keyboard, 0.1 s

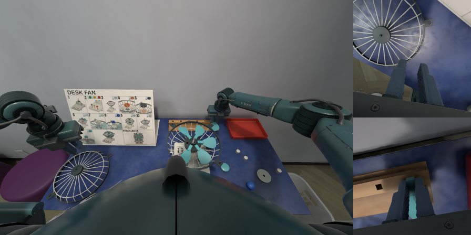R 228 548 469, -1 99 12, 100 1 1, 11. L -360 396 200, -1 100 -1, 94 1 34, 19. Base. Head 0 48. Camera 1388, 0 74 67, 100 0 0

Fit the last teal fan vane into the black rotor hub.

R> r10 s1 x11
